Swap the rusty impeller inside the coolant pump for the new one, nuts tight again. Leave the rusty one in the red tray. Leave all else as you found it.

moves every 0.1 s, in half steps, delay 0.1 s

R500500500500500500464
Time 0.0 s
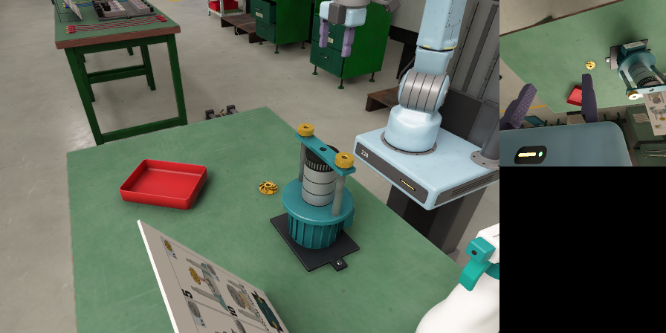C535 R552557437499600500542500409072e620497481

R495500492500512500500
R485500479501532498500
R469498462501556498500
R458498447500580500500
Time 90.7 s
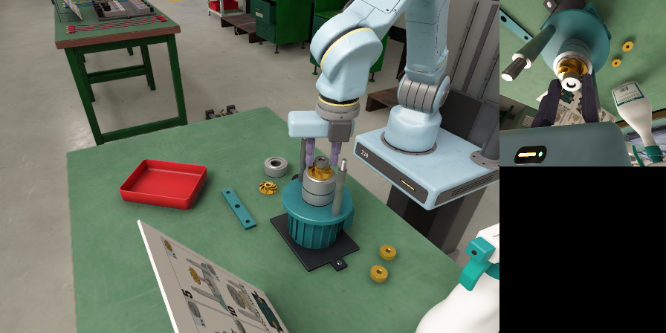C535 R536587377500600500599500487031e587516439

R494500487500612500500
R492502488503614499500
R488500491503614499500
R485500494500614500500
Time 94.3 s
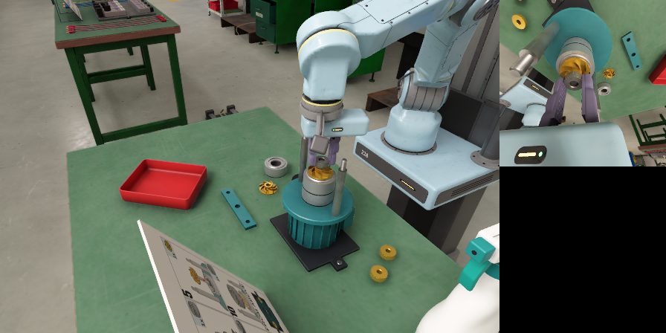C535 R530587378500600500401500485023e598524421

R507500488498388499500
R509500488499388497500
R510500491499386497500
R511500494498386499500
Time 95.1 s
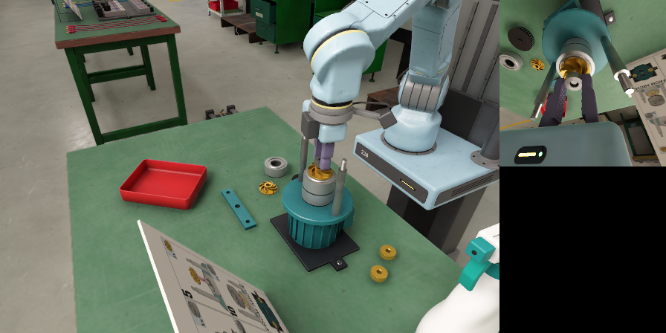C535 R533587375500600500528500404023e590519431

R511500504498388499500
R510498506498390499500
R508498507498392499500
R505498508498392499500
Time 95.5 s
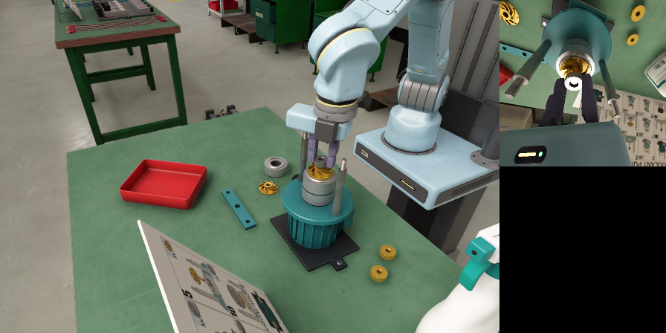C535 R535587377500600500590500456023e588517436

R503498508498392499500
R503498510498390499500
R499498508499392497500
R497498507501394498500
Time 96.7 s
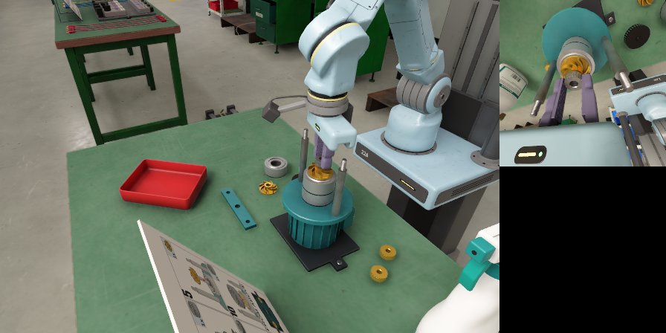C535 R532586381500600500472500596023e576518448

R501498498
hold
R503500499498500499500
hold
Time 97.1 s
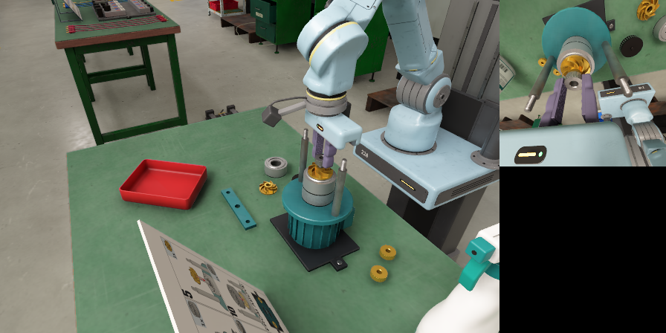C535 R531586381500600500461500592023e575518448

hold
R500478500501504498500
R497456501501508498500
R482442512500522500500
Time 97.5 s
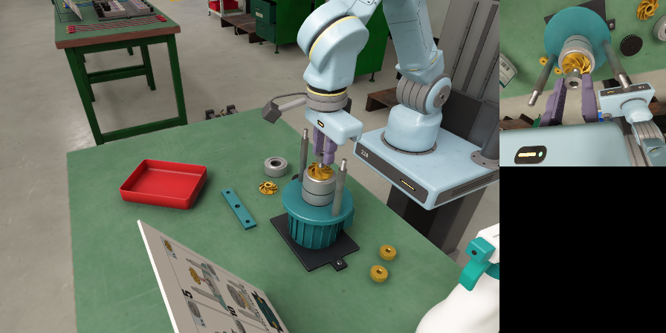C535 R532582381500600500462500592023e575518448

R465442523500538500500
R445456537500564500500
R428478547502586501500
R417494554503596499500
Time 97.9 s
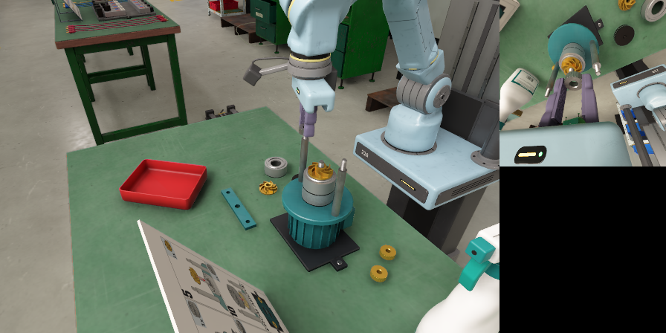C535 R523572387500600499498501600023e575517449

R418502556500598500500
R427514551500596500500
R436524548502598501500
R446538546502600501500
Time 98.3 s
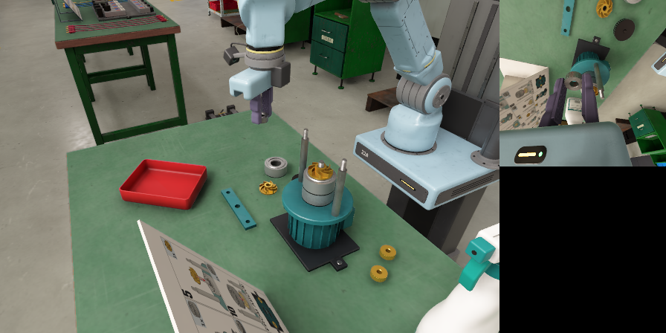C535 R506573398501600500566500575023e570521450

R457548544502600501500
R472562540502600501500e495506496
R482576536502598501500e501504492
R493582529500596500500
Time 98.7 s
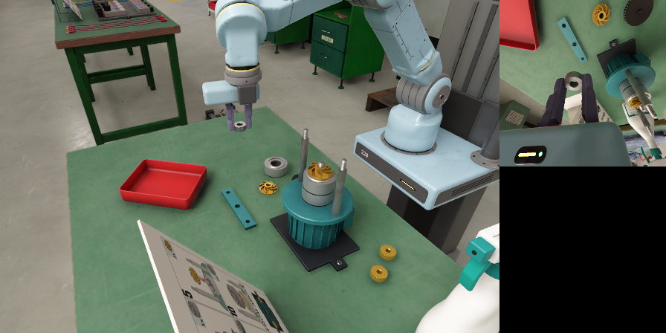C535 R498585407501600500599499510023e566524450

R499588530500596500500
R502594529502598501500
R502594529502596501500
R501600524502588501500
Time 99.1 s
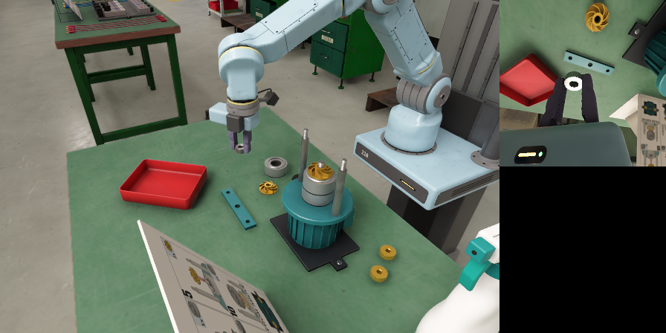C535 R497605414500600500581500442023e566525448

R502604522500576500500
R501598513500550500500
R501586509500526500500
R501562503500510500500
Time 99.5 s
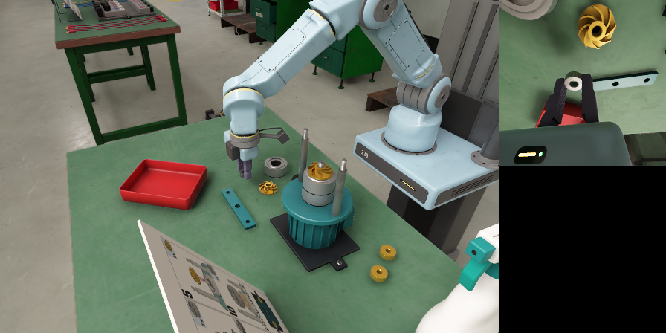C535 R497626418500600500546499411023e562531442

R501536503
R500514500
hold
hold
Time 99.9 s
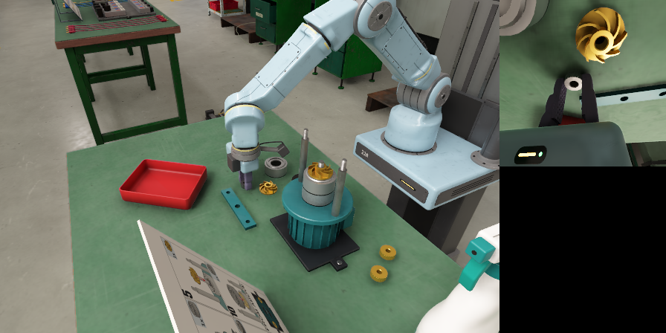C535 R497633418500600500543500410023e560535441

R500504500500500500510
R500504500500500500508
hold
hold
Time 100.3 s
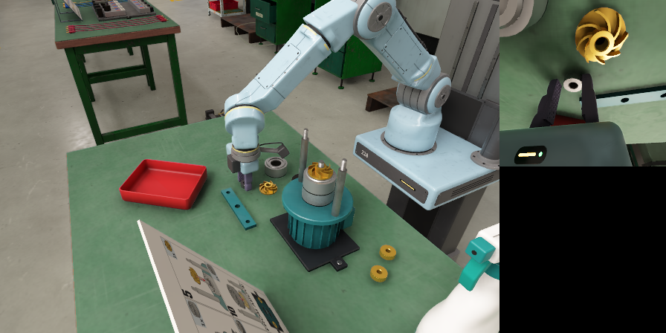C535 R497634418500600500543500410031e560535440

hold
hold
R501484496
R502464494500502500521
R507436492500508500500
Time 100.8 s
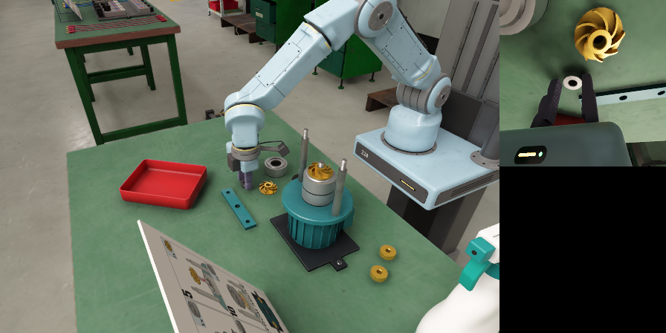C535 R498631418500600500543500410031e560534441

R512414492500518500500
R522400487500530500500
R530400484501542498500
R536400480501550498500
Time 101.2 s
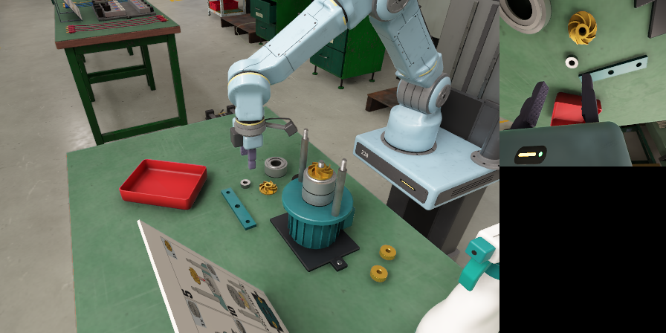C535 R501612415500600500527500404052e568526442

R538400478500556500500e561464491
R540402475500558500500
R542406469503558499500
R541412460503562499500
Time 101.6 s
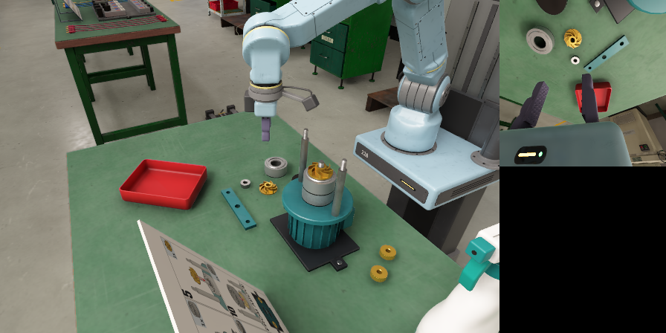C535 R510591410500600500485500401052e581518441

R544418446500566500500
R542434430500568500500
R541450417501568498500
R538474407501564498500
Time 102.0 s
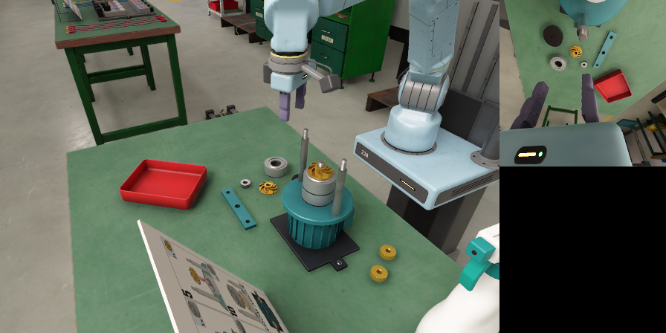C535 R519574398500600500439500421052e590516437

R533496403500560500500
R527524414500548500500
R518548436500536500500
R509556465500522500500
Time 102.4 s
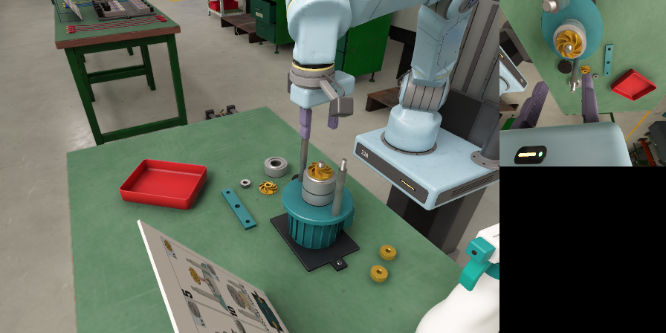C535 R526575379500600500413500451052e593522426

R506552485
R501530496
hold
R500500500500500500500
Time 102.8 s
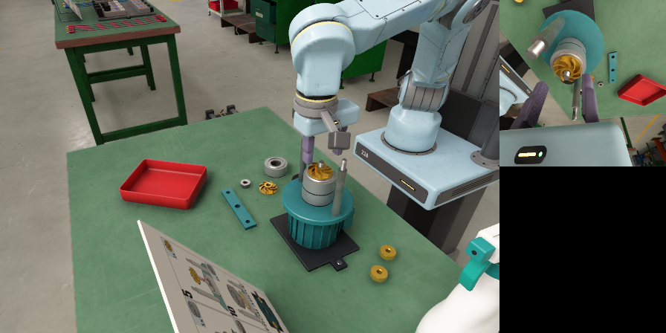C535 R527584375500600500410500457052e594526421

hold
R500502500
R500520500
R500536500
R504538501
R507528505
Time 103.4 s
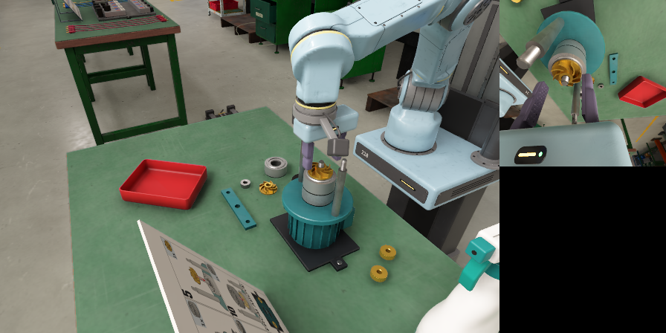C535 R527588375500600500410500457052e594526420

R505514504
hold
hold
R502500501500500500460
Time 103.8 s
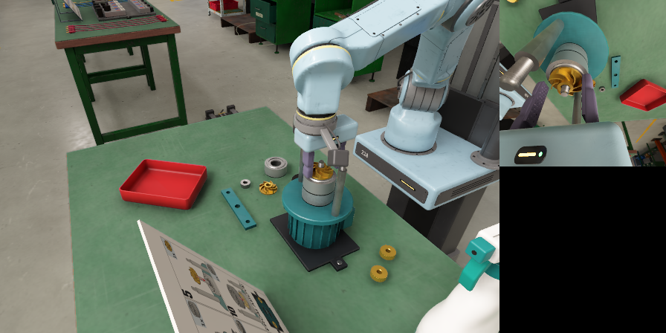C535 R528591376500600500410500457052e595526420

R502500501500500500460
R502500501500500500460
R502500501500500500490
R502500501500500500490
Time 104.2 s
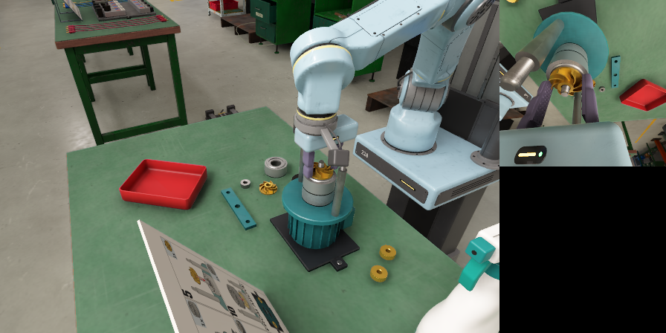C535 R528591376500600500410500457045e595526420

R502500501501500498490
hold
hold
hold
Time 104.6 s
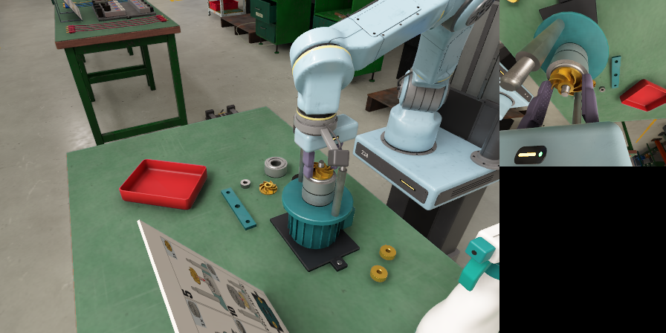C535 R528591376500600500410500457044e595526420

hold
R502482501
R500462500
R499442502
R498434506
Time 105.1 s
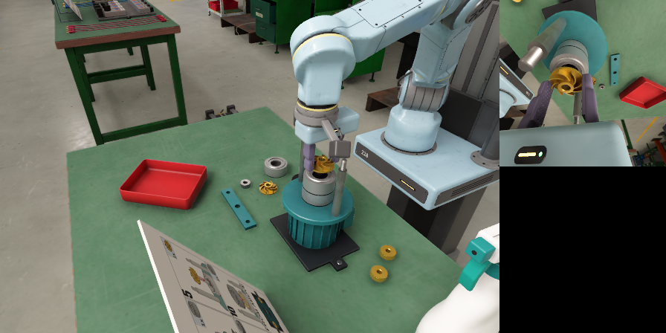C535 R528586376501600500410501457044e595526421

R488420521
R473418541
R458436565
R449464583
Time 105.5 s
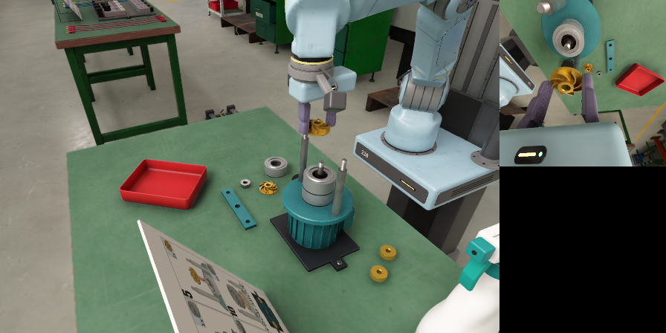C535 R524570382500600500410500457044e593522426

R443486592
R441498597e475490531
R442512595e474496529
R443522592e470500529
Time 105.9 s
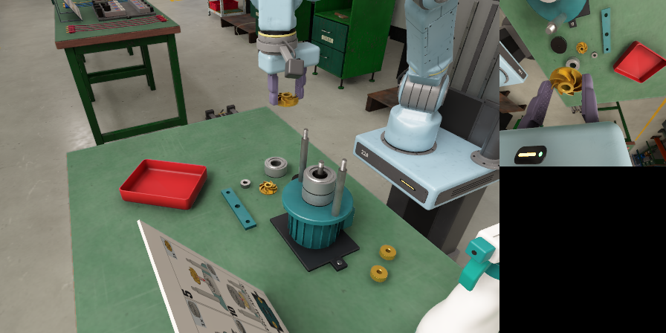C535 R511567402500600500410500457044e587519434

R447538587e469502525
R450554579e469506518
R456572569e470512512
R464584561e469518507
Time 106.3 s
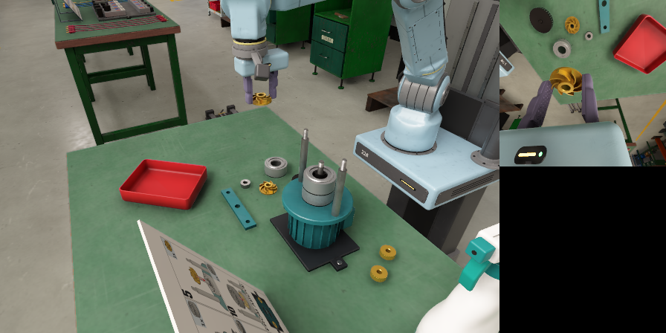C535 R500577421500600500410500457044e580520439

R473594548e470520499
R479600537e471524493
R483606528
R486608525
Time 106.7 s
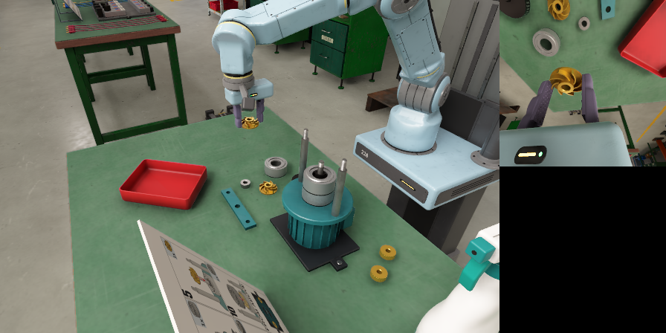C535 R494598430501600500410501457044e573524439

R488606519
R491606518
R493600512
R497588507
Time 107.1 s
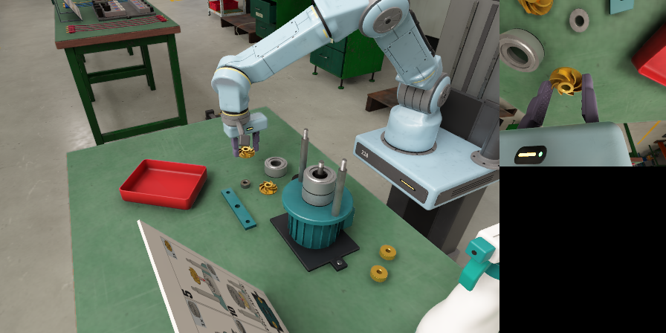C535 R492622435501600500410501457044e565532437

R499562502
R500536500
R500514500
hold
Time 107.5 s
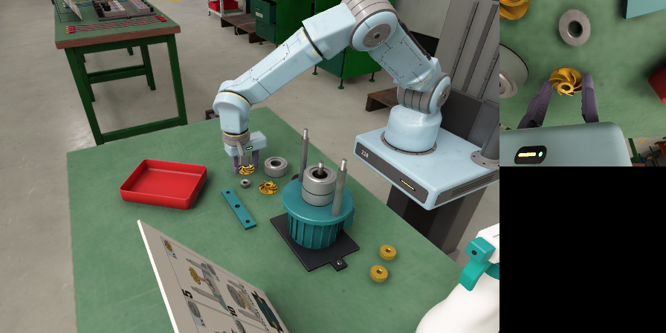C535 R491633435500600500410500457044e560539435

hold
R500504500500500500510
R500504500500500500507
hold
hold
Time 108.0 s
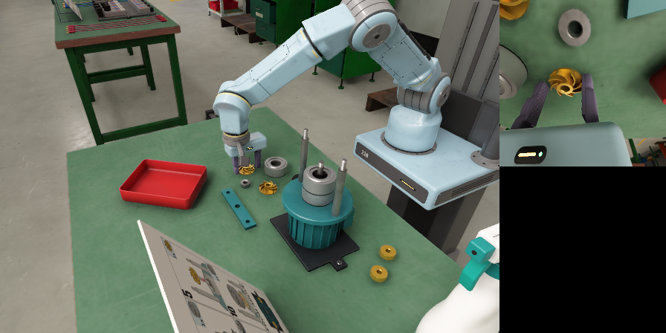C535 R491634435500600500410500457052e560539435

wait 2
R499488497
R495470496
R501440492
R511416489500500500515
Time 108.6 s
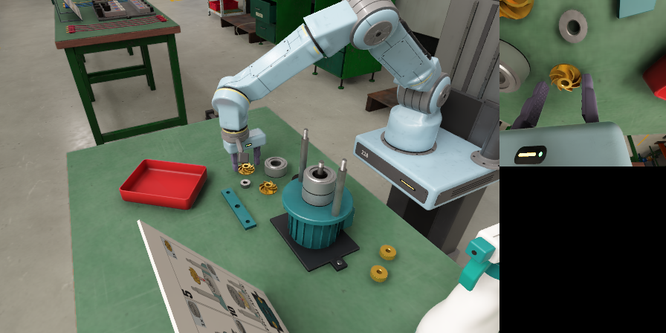C535 R491629435501600500410501457052e561538435

R523404479
R533406470
R542410463
R548412459
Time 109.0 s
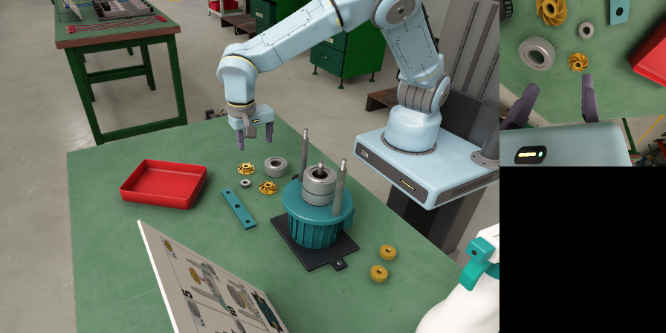C535 R497609429500600500410500457067e570528437

R549418450
R549424444
R549432435
R548438426
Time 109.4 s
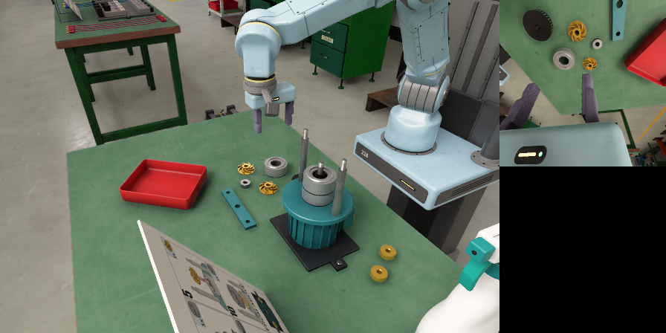C535 R507591418500600500410500457067e582520437

R544452418e536496478
R543462411e531506469
R539474404
R534486400
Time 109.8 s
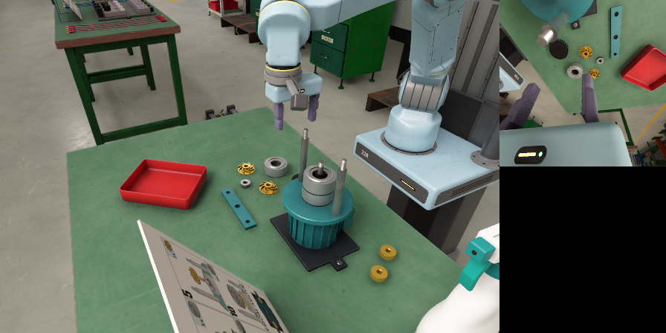C535 R517581400500600500410500457067e591518433

R531498396
R529508402
R522516427
R514522454
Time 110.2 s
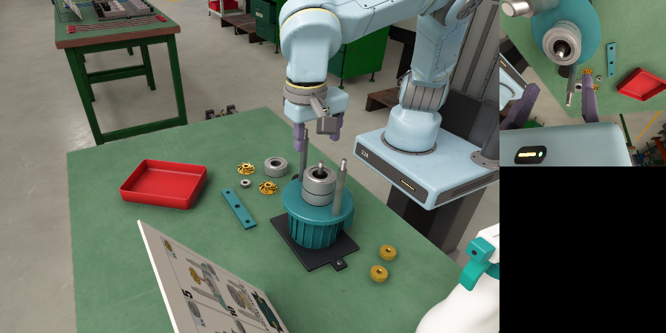C535 R524581379500600500410500457067e592524423

R506514479
R501506492
hold
R499500502
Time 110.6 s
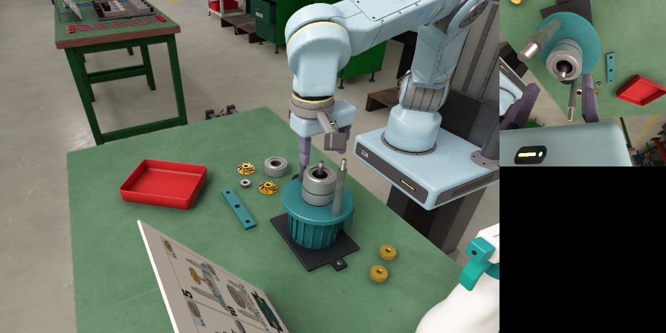C535 R525584374500600500410500457067e592527420

R499502502
R499516502
R500534500
R500548500
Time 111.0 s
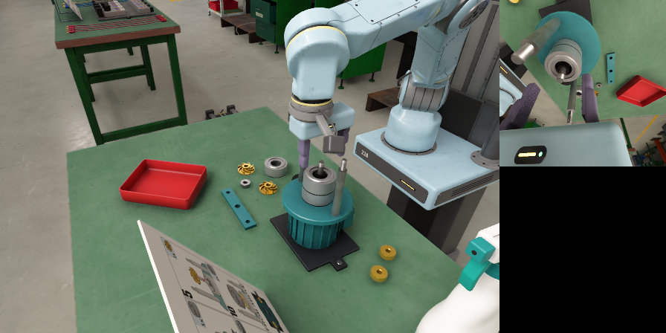C535 R525586375500600500410500457067e592527420

R499552502
R504544501
R506528502
R506512502
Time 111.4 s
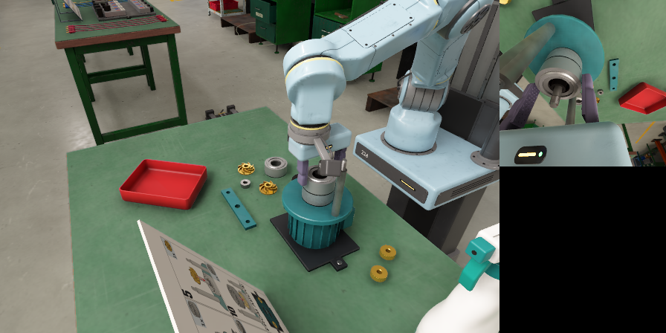C535 R526596375500600500410500457067e593529418

hold
R500500500
R500500500500500500460
R500500500500500500460
R500500500500500500460
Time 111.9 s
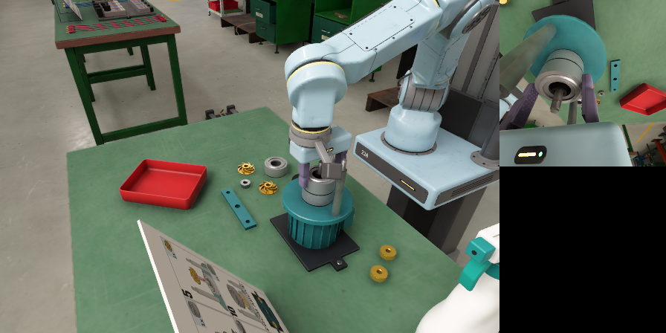C535 R526597375500600500410500457066e593529418

R500500500500500500460
R500500500500500500490
R500500500500500500490
R500500500500500500490
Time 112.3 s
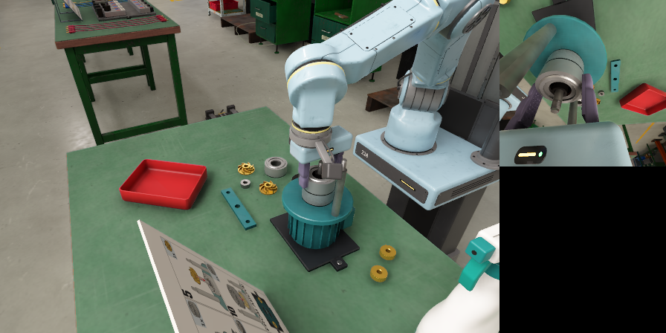C535 R526597375500600500410500457058e593529418

hold
hold
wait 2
R498482499
R498464499
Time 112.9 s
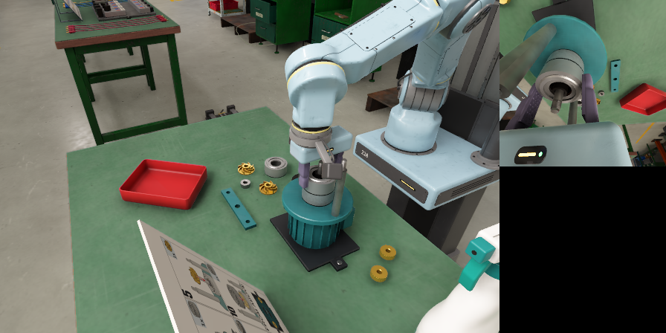C535 R526597375500600500410500457057e593529418

R499450502
R500446500
R500444500
R499444502
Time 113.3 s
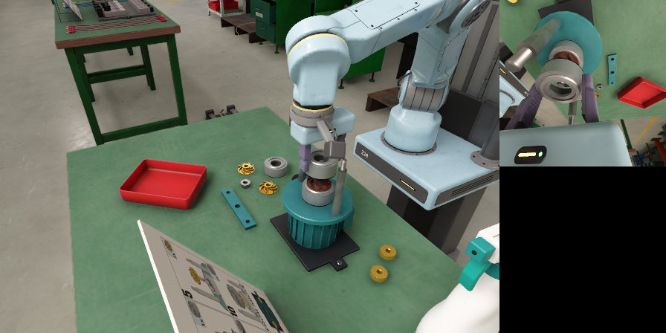C535 R526586375500600500410500457057e593527420

R496432509
R492420521
R485424544
R476438568
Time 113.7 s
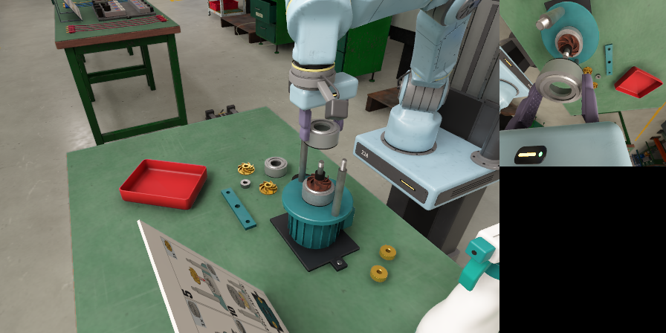C535 R525571378500600500410500457057e592524424

R468462588
R465484596
R464496600
R466500600
